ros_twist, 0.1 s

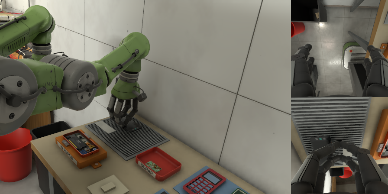R 576 54 790, -7 7 -100, -100 1 7, 0, tips 19 -6 146, 18 7 147, -18 5 146, -18 -5 146. L 421 300 826, 0 0 -100, 0 -100 0, 126, tips 18 74 147, 18 -74 147, -18 -74 147, -18 74 147. Base. Camera 103 -520 1205, 65 65 -40, 73 -67 10

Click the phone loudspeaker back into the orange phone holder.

right_twist: {linear: {x: 0.001, y: 0.005, z: 0.004}, angular: {x: 0.00, y: 0.00, z: 0.00}}
right_gripper: {position: 0.000}
right_thumb: {thumb_x: 0.000, thumb_y: 0.000, thumb_z: 0.000}
right_index: {index_x: 0.000, index_y: 0.000, index_z: 0.000}
right_middle: {middle_x: 0.000, middle_y: 0.000, middle_z: 0.000}
right_ring: {ring_x: 0.000, ring_y: 0.000, ring_z: 0.000}
left_twist: {linear: {x: 0.000, y: 0.000, z: 0.000}, angular: {x: 0.00, y: 0.00, z: 0.00}}
left_gripper: {position: 0.126}
left_thumb: {thumb_x: 0.000, thumb_y: 0.000, thumb_z: 0.000}
left_index: {index_x: 0.000, index_y: 0.000, index_z: 0.000}
left_middle: {middle_x: 0.000, middle_y: 0.000, middle_z: 0.000}
left_ring: {ring_x: 0.000, ring_y: 0.000, ring_z: 0.000}
cmd_vel: {linear: {x: 0.000, y: 0.000}, angular: {z: 0.00}}
